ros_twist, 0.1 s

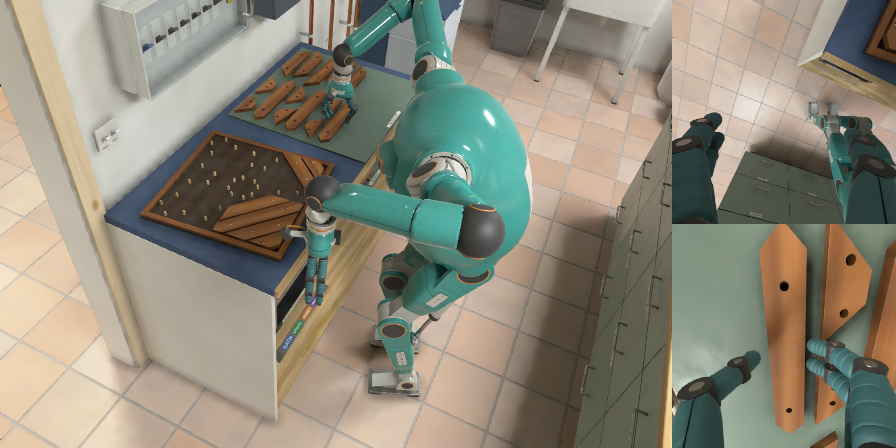R 331 -432 44, 1 -1 -100, 94 -33 1, 50, tips 0 -34 146, 12 33 147, -12 32 147. L 301 415 225, 0 -1 -100, 0 -100 1, 126, tips 0 75 145, 12 -74 147, -12 -74 147. Base. Camera 238 1226 1209, 3 -70 -71, -99 -10 6

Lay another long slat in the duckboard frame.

right_twist: {linear: {x: 0.000, y: -0.002, z: -0.037}, angular: {x: 0.00, y: 0.00, z: 0.00}}
right_gripper: {position: 0.050}
right_thumb: {thumb_x: 0.000, thumb_y: 0.000, thumb_z: 0.000}
right_index: {index_x: 0.000, index_y: 0.000, index_z: 0.000}
right_middle: {middle_x: 0.000, middle_y: 0.000, middle_z: 0.000}
left_twist: {linear: {x: 0.000, y: 0.000, z: 0.000}, angular: {x: 0.00, y: 0.00, z: 0.00}}
left_gripper: {position: 0.126}
left_thumb: {thumb_x: 0.000, thumb_y: 0.000, thumb_z: 0.000}
left_index: {index_x: 0.000, index_y: 0.000, index_z: 0.000}
left_middle: {middle_x: 0.000, middle_y: 0.000, middle_z: 0.000}
cmd_vel: {linear: {x: 0.000, y: 0.000}, angular: {z: 0.00}}
